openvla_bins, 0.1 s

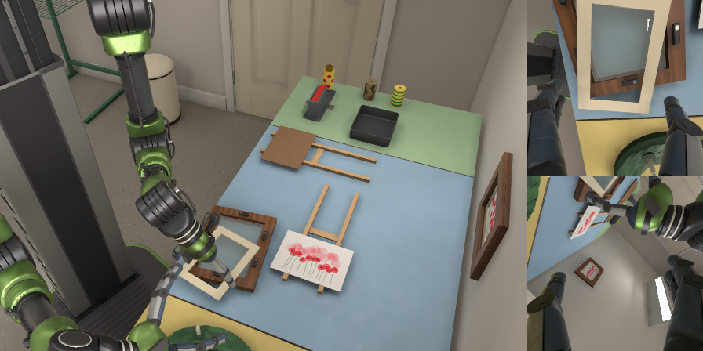R -123 242 860, 62 -47 64, -56 -83 -7, 126, tips 0 -79 143, 12 78 144, -12 78 144. L -137 216 1079, 4 58 81, 84 41 -34, 126, tips 0 79 144, 12 -78 145, -12 -78 145. Base. Camera 1722, 0 -72 -69

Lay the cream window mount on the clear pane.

128 128 128 128 128 128 255 128 128 128 128 128 128 128 128 128 127 134 131 128 128 128 255 128 127 128 128 129 128 128 129 128 128 128 128
